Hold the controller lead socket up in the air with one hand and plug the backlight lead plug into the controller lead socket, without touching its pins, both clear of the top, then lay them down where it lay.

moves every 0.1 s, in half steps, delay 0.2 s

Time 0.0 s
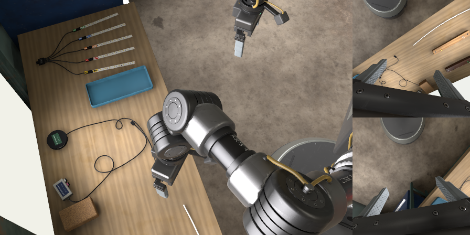C563 R539722426500600500455500411110e599627449 L489723330500600500455500411110e533643286

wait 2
L501500496
L501500489503500501500
L500498481503498501500
L499498473504498501500e515504474
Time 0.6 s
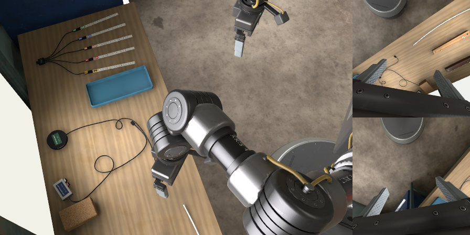C563 R539722426500600500455500411110e599627449 L489723330500600500455500411110e533644286

L499500466506496500500e518504466
L501504460509498501500e521508457
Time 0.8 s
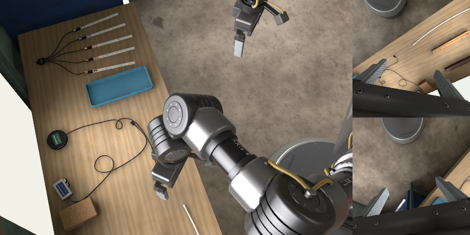C563 R539722426500600500455500411110e599627449 L489723328500600501455501411110e534644284

L504506454509498501500e525514449
L504510450511498503500e528520446
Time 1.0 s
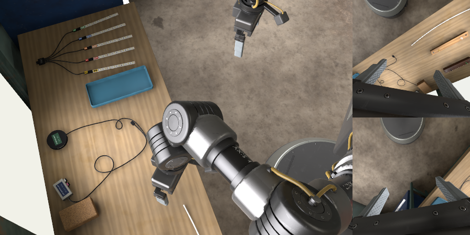C563 R539722426500600500455500411110e599627449 L489723325500600503456503410110e535645281

L508512449513496502500e531524441
L510518448515498501500e532530437
